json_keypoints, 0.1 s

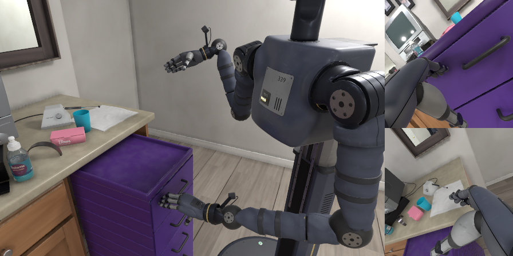R 271 -523 473, 80 42 -43, 43 -90 -8, 96, tips 15 -12 123, 21 106 124, 4 106 125, -13 107 122, -28 104 102. L 406 -78 68, 48 -47 -74, -53 52 -67, 96, tips 15 12 123, 21 -104 125, 4 -106 125, -13 -107 122, -28 -104 102. Camera 577 597 738, -29 -85 -44, -94 33 0
{"right": {"points": [174.7, -573.9, 523.9, 245.5, -470.9, 477.4, 295.6, -575.1, 467.6], "thumb": [14.9, -12.0, 123.1], "index": [21.1, 105.6, 124.2], "middle": [3.9, 106.3, 125.3], "ring": [-12.6, 106.7, 121.6], "little": [-28.1, 104.3, 102.2]}, "left": {"points": [347.9, -21.1, 157.1, 375.0, -47.6, 29.3, 436.2, -107.8, 107.5], "thumb": [15.1, 12.0, 123.1], "index": [21.0, -104.4, 124.7], "middle": [4.0, -105.7, 124.8], "ring": [-12.5, -106.9, 121.5], "little": [-28.1, -104.4, 102.2]}}

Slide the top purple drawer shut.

{"right": {"points": [175.0, -574.1, 523.7, 245.7, -471.1, 477.3, 295.8, -575.3, 467.4]}, "left": {"points": [348.9, -23.1, 156.8, 375.8, -49.4, 28.9, 437.1, -109.7, 106.9], "thumb": [15.0, 12.0, 123.1], "index": [21.1, -105.6, 124.2], "middle": [3.8, -109.3, 124.4]}}
